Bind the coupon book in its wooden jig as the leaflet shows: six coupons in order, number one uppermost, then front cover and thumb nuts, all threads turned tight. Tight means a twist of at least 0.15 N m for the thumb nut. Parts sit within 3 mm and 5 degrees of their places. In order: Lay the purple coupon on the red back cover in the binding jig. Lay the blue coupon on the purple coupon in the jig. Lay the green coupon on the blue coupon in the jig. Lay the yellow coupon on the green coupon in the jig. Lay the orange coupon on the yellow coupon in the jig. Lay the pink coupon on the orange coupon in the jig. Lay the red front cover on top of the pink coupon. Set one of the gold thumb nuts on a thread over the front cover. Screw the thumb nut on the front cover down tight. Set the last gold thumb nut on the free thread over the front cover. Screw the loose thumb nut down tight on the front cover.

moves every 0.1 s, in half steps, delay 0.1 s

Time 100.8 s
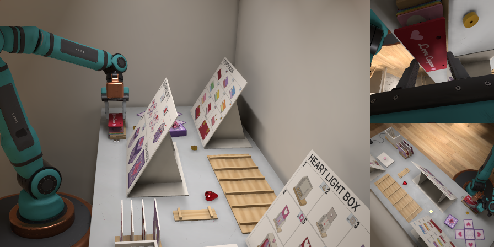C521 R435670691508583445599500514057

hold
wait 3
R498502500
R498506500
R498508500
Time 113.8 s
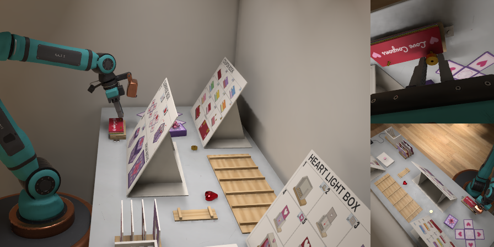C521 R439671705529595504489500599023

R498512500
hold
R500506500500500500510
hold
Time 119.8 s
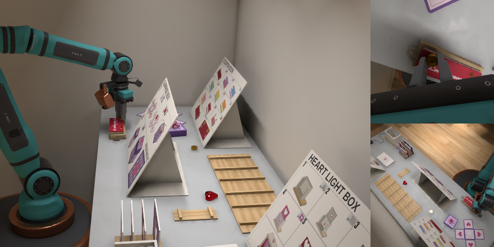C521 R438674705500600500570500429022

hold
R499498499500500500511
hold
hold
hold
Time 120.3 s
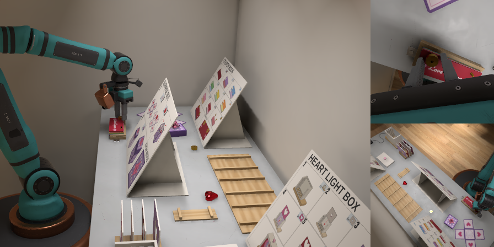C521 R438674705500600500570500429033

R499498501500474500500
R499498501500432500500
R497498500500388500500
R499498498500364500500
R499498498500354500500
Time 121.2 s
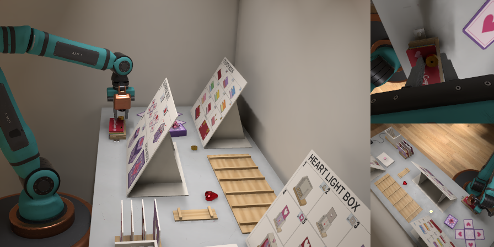C521 R438674706500600500596500530033

R498498499500354500500
R498498499500354500500
R499498498500352500500
R497498499500352500500
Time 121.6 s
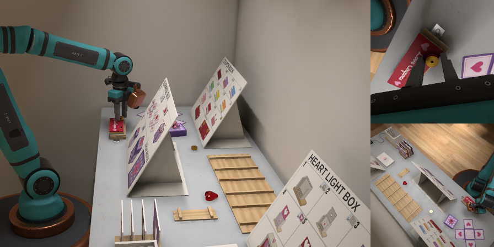C521 R438674706500600500544500590033

R498498499500352500500
R498498500500352500500
R498498500500352500500
R498498499500352500500
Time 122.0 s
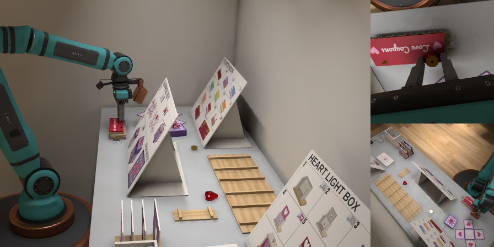C521 R438674706500600500463500593033

R498498499500354500500
R499498499500354500500
R499498498501354502500
R499498498501352502500
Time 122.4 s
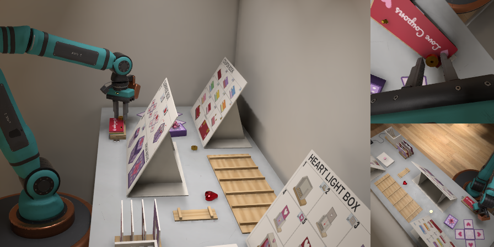C521 R438674706501600500407501537033

R500498498500352500500
R498498500500352500500
R498498500500352500500
R498498499500352500500
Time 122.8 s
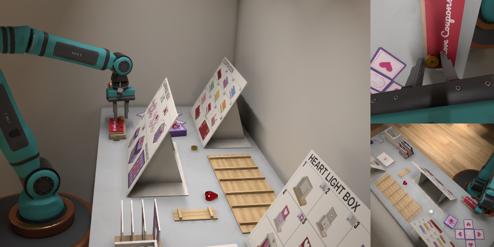C521 R438674705500600500410500457033

R498498499500352500500
R499498498500354500500
R498498501498354501500
R498500501498378501500
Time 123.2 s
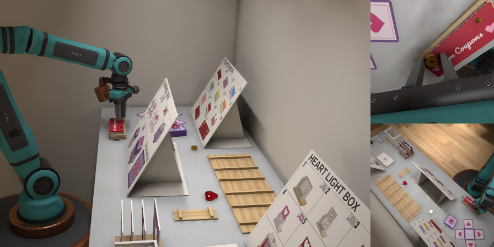C521 R438674705500600501471501404033

R498500500498420500500
hold
hold
R498498500500498500479
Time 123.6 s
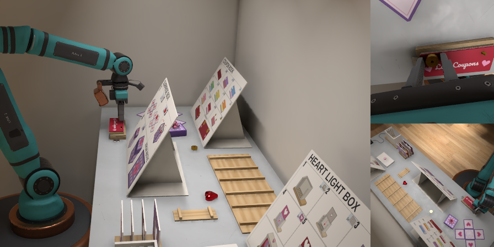C521 R438674706500600500524500403033

hold
hold
hold
R498496499500524500500
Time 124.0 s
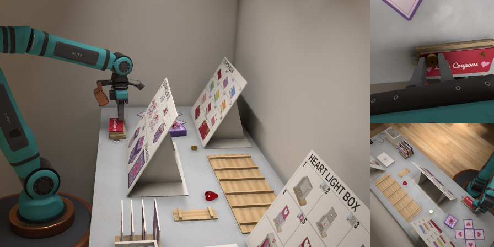C521 R438674705500600500525500403024

R498498499500568500500
R498498500500610498500
R498498500500636498500
R500498500502644498500
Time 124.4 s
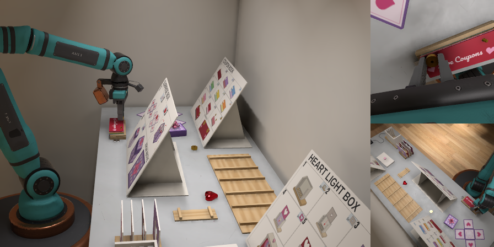C521 R438674706500600500488500401024

R500498498502648500500
R499498498502648499500
R499498498502648499500
R499498499501648499500
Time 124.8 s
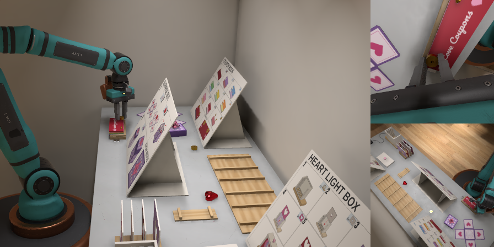C521 R438674706500600500419500441024

R498498499501648498500
R498498499500648500500
R498498500500648500500
R498498500500648500500
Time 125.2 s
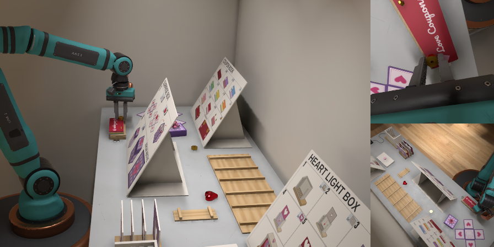C521 R438674705500600500402500519024

R498498501499648498500
R497498499499646498500
R499498498500646497500
R498498499501648498500
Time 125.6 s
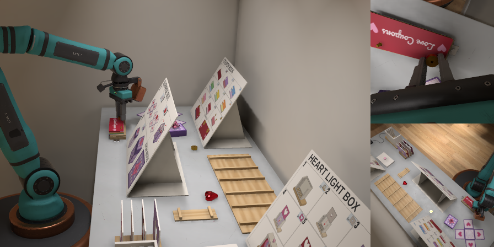C521 R438674706500600500447500585024

R498498499500648500500
R498498500500648500500
R498498500500648500500
R498498500500648500500
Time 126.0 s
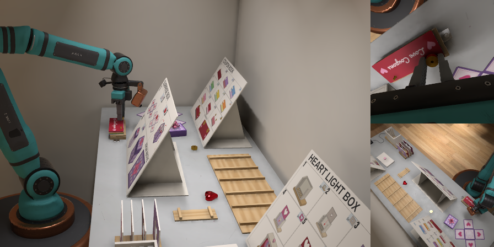C521 R438674705500600500526500596024

R498498501500648500500
R498498501500648500500
R499498499500648500500
R498498499500648500500
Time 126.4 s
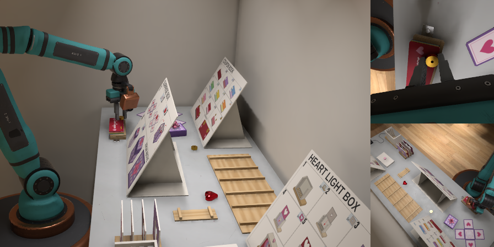C521 R438674705500600500589500546024

R498498499500648500500
R498498500500646500500
R498498500500646500500
R498498500500622500500
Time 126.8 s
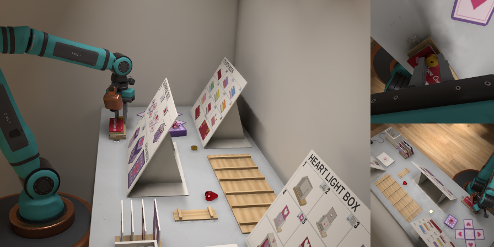C521 R438674705501600500594499467024

R500498500501580502500
hold
hold
hold
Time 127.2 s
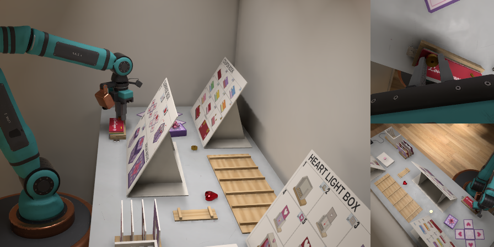C521 R438674705500600500571500429024

hold
R499498499501500499510
R499498499501500499509
R497498500500492500500
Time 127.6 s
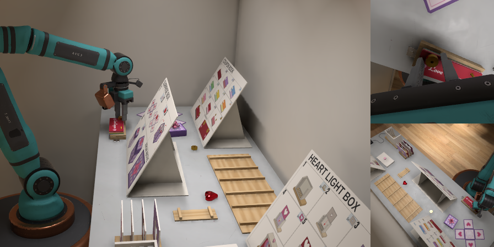C521 R438674705500600500570500429034

R497498500499454499500
R497498500499408499500
R499498499499374499500
R499498498500358500500
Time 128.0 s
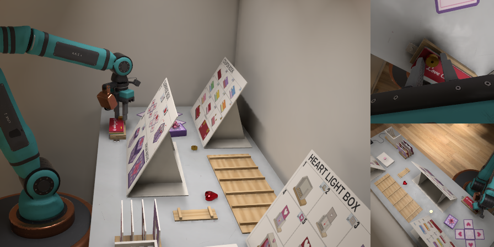C521 R438674706500600500587500451033

R500498500500354500500
R498498500500352500500
R498498500500352500500
R498498500500352500500
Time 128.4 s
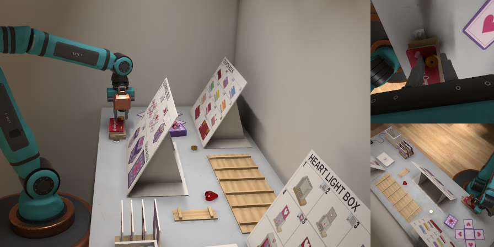C521 R438674706500600500595500530033

R498498499500352500500
R498498499500352500500
R499498499500352500500
R497498499500352500500
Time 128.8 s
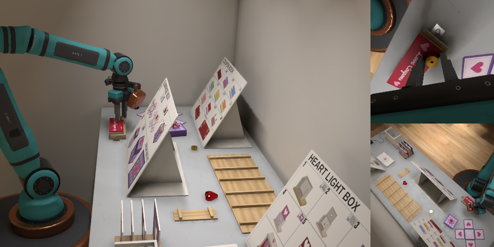C521 R438674706500600500543500590033

R497498499500354500500
R498498498500354500500
R498498498500354500500
R498498499500352500500
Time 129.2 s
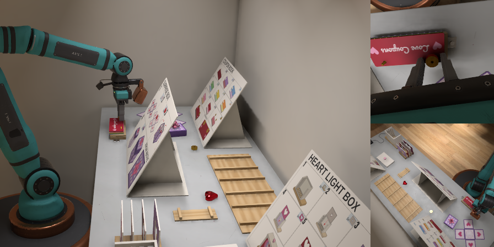C521 R438674706500600499463501593033

R498498499500352500500
R498498499500352500500
R499498498501352502500
R499498498501352502500
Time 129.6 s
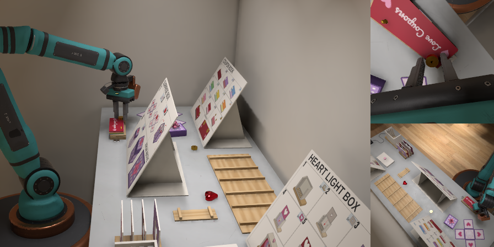C521 R438674705501600499407501536033

R500498500500352500500
R498498500500352500500
R498498500500354500500
R498498499500354500500
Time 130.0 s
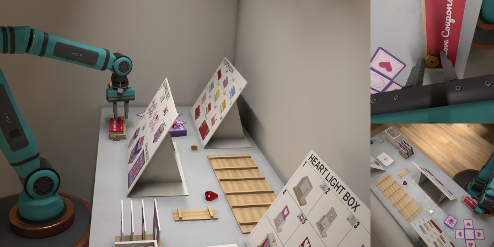C521 R438674706501600500410501456033

R498498499500354500500
R499498499500352500500
R499498498498352501500
R498498501498360501500
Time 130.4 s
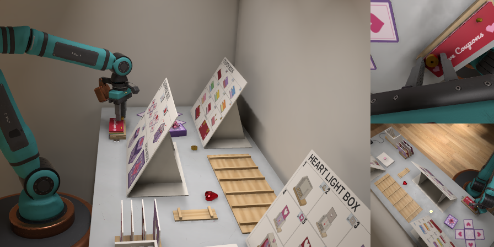C521 R438674705501600501470501404033

R498498500498398500500
R498498500500442500500
hold
R498498500500494500479
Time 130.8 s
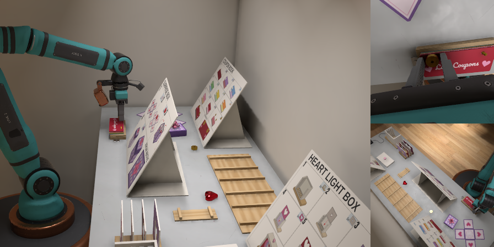C521 R438674706500600500525500403033

hold
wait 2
R498498499500508500500
R498498499500546500500
R498498499500590500500
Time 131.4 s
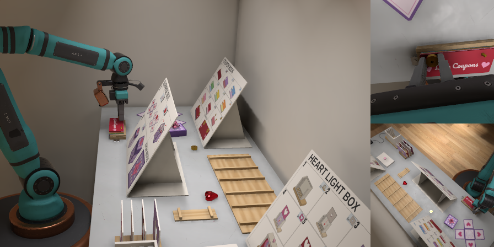C521 R438674706500600500525500403023

R498498500500626500500
R498498500500642500500
R498500498500646500500
R499500498500648500500
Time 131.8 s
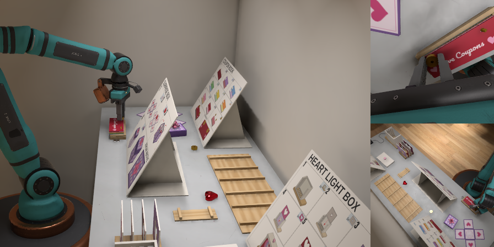C521 R438674706500600500469500405023

R499500498502648499500
R499500499501648499500
R498500499501648498500
R498500499500648500500
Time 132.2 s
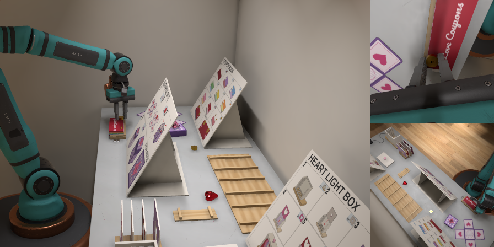C521 R438674705500600500409500459023

R498500500500648500500
R498500500500648500500
R498500500500648498500
R497500499499648498500
